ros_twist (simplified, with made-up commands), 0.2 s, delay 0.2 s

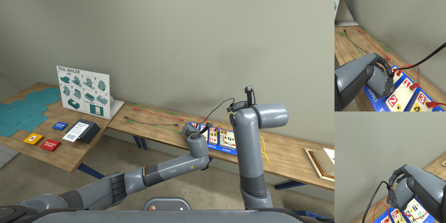R 511 -312 227, 59 40 -70, 42 -90 -16, 0, tips 15 36 108, 25 56 110, 6 46 63, -14 43 56. L 491 -168 61, 41 -59 -70, -69 -70 18, 0, tips 18 -35 108, 25 -56 110, 6 -46 63, -14 -43 56. Base. Head 0 48. Camera 129 0 622, 67 0 -74, 0 -100 0

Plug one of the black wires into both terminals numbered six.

right_twist: {linear: {x: 0.000, y: 0.000, z: 0.000}, angular: {x: 0.00, y: 0.00, z: 0.00}}
right_gripper: {position: 0.000}
right_thumb: {thumb_x: 0.000, thumb_y: 0.000, thumb_z: 0.000}
right_index: {index_x: 0.000, index_y: 0.000, index_z: 0.000}
right_middle: {middle_x: 0.000, middle_y: 0.000, middle_z: 0.000}
right_ring: {ring_x: 0.000, ring_y: 0.000, ring_z: 0.000}
left_twist: {linear: {x: 0.001, y: 0.002, z: -0.007}, angular: {x: 0.00, y: 0.00, z: 0.00}}
left_gripper: {position: 0.000}
left_thumb: {thumb_x: 0.000, thumb_y: 0.000, thumb_z: 0.000}
left_index: {index_x: 0.000, index_y: 0.000, index_z: 0.000}
left_middle: {middle_x: 0.000, middle_y: 0.000, middle_z: 0.000}
left_ring: {ring_x: 0.000, ring_y: 0.000, ring_z: 0.000}
cmd_vel: {linear: {x: 0.000, y: 0.000}, angular: {z: 0.00}}
head: {pan: 0.00, tilt: 0.00}
